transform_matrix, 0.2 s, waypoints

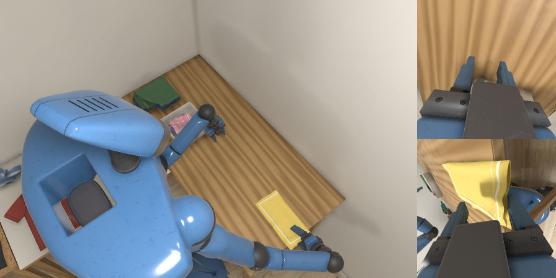R 491 -347 826, 5 77 -63, -4 -63 -77, 75. L 503 231 915, 20 -7 -98, -98 -1 -20, 44. Base. Camera -26 -515 2378, 28 44 -85, 80 -60 -5
right matrix: 0.998 -0.035 0.046 0.491 -0.058 -0.632 0.773 -0.347 0.002 -0.775 -0.633 0.826; gripper: 0.075
left matrix: -0.001 -0.979 0.202 0.503 -0.997 -0.013 -0.070 0.231 0.071 -0.202 -0.977 0.915; gripper: 0.044
base: 0.000 0.000 0.000

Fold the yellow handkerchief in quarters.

right matrix: 0.998 -0.035 0.046 0.492 -0.057 -0.631 0.774 -0.348 0.002 -0.775 -0.632 0.838
left matrix: -0.001 -0.979 0.202 0.503 -0.997 -0.014 -0.070 0.231 0.071 -0.202 -0.977 0.915
